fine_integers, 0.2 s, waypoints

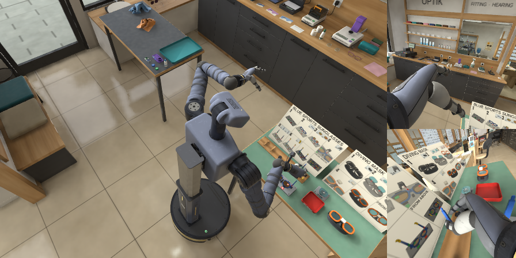R 580 -309 932, 81 8 -58, 10 -100 0, 8, tips 15 31 124, 15 63 126, 7 44 74, -10 40 66, -21 39 60. L 478 150 1403, 69 -44 -57, -70 -62 -36, 96, tips 15 12 123, 21 -106 124, 4 -106 125, -13 -107 122, -28 -104 102. Base. Camera -400 -448 2372, 32 46 -83, 83 -56 1
57960,-30936,93171,-27496,-1378,-14256,751,1464,3074,12392,1525,6274,12583,650,4376,7425,-978,4044,6606,-2141,3868,5984,47800,14979,140312,23847,-13481,14222,9600,1503,1196,12310,2110,-10564,12424,399,-10617,12530,-1257,-10691,12154,-2816,-10436,10223,0,0,0

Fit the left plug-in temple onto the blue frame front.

58376,-30889,92344,-27512,-1366,-14243,792,1454,3006,12443,1514,6289,12577,643,4331,7388,-981,4052,6615,-2119,3863,5986,47794,15004,140302,23843,-13481,14224,9600,1502,1195,12310,2110,-10562,12425,399,-10616,12531,-1257,-10692,12153,-2816,-10435,10223,1,0,0
